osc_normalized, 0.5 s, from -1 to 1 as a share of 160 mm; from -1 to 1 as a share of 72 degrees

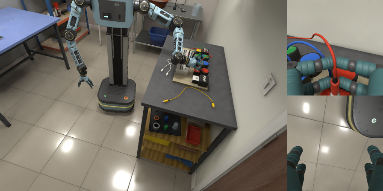R 203 -291 449, 0 0 -100, 0 100 0, 112, tips 19 -66 131, 19 66 131, -19 66 131, -19 -66 131. L 375 714 959, -18 96 -20, 98 18 0, 0, tips 19 5 106, 19 -5 106, -19 -11 107, -19 11 107. Base. Camera 1396 249 1612, -70 4 -72, -4 99 9

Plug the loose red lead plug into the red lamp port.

[0.000, 0.000, 0.000, 0.000, 0.000, 0.000, -1.00, 0.000, 0.000, 0.000, 0.000, 0.000, 0.000, 0.000, 0.000, 0.000, 0.000, 0.000, 0.000, 0.001, 0.016, -0.052, -0.007, 0.001, 0.001, 1.00, 0.000, 0.000, 0.000, 0.000, 0.000, 0.000, 0.000, 0.000, 0.000, 0.000, 0.000, 0.000, 0.000, 0.000, 0.000]
